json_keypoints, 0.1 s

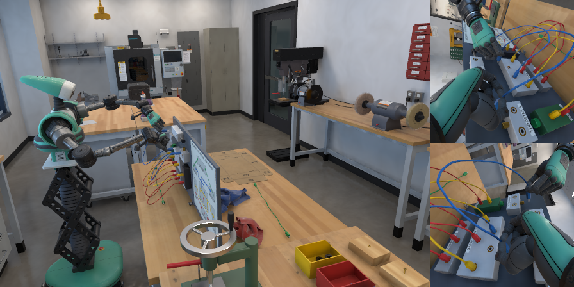R 589 -346 269, 62 11 -78, 4 98 17, 0, tips 18 38 107, 19 52 108, 7 45 65, -10 43 58, -22 41 53. L 589 -162 331, 57 -1 -82, 3 100 1, 0, tips 17 -39 106, 20 -52 108, 7 -45 65, -10 -42 58, -21 -41 53. Base. Camera 363 -2058 854, 27 91 -31, 95 -30 -4
{"right": {"points": [515.3, -359.6, 362.3, 589.0, -356.1, 267.1, 589.8, -336.4, 270.6], "thumb": [17.6, 38.1, 106.8], "index": [19.1, 51.5, 108.3], "middle": [6.8, 44.6, 65.2], "ring": [-10.0, 42.7, 57.8], "little": [-21.8, 41.1, 52.7]}, "left": {"points": [520.6, -161.1, 429.1, 589.4, -151.9, 330.7, 588.9, -171.8, 330.5], "thumb": [17.3, -38.9, 106.5], "index": [19.9, -51.6, 108.1], "middle": [6.5, -44.5, 64.9], "ring": [-10.2, -42.4, 57.9], "little": [-21.5, -41.0, 52.6]}, "base": [0.0, 0.0, 0.000]}

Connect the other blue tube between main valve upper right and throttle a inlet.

{"right": {"points": [515.4, -355.6, 351.9, 589.1, -352.8, 256.7, 590.1, -333.1, 260.1], "thumb": [17.5, 42.6, 104.5], "index": [19.4, 47.2, 105.9], "middle": [6.7, 44.7, 64.7], "ring": [-10.2, 42.8, 57.0], "little": [-21.5, 41.1, 52.9]}, "left": {"points": [520.6, -160.9, 418.7, 589.2, -150.5, 320.3, 589.1, -170.5, 320.1], "thumb": [18.0, -43.1, 104.3], "index": [20.3, -47.4, 105.9], "middle": [6.5, -44.5, 65.0], "ring": [-10.4, -42.2, 57.1], "little": [-21.8, -40.8, 51.9]}, "base": [0.1, 0.1, 0.000]}
